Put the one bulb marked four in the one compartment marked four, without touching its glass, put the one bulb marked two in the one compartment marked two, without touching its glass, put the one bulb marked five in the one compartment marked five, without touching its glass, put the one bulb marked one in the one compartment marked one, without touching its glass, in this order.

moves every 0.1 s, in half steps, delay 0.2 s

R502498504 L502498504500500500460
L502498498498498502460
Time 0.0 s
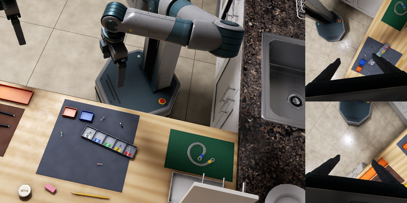C558 R397757484500600500539500408128e404702568 L493745432500600500540500408128e578679422

L503502488497496506460
L507508473493492513460
L512518459490488521460
L511526449486486525460e559584490
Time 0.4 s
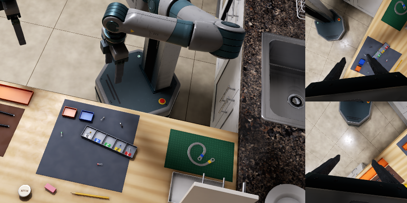C558 R397757484500600500539500408128e404702568 L494745430497600499542500409055e580682421

L510532445485484526466e563556508
L509536445485484526500e567516529
L512542442483482528500e575500545
L513550434479480530500
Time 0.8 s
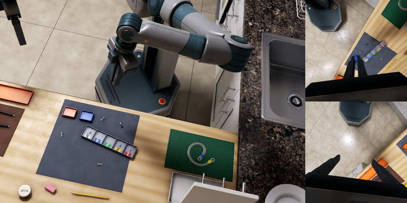C558 R397757484500600500539500408128e404702568 L495752419480597489551501414010e592693422

L515556428477480530500
L517560426477480530500
L517564426475480531500
R500498502 L517566428475480531500e539502532
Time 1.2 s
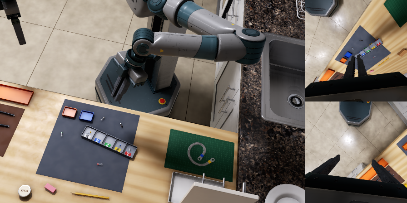C558 R397757484500600500539500408128e404702568 L497761408467591476559500420010e604693431

L515568430473478531500
L515570432473478529500
L515574432473480529500
L515574432473480527500
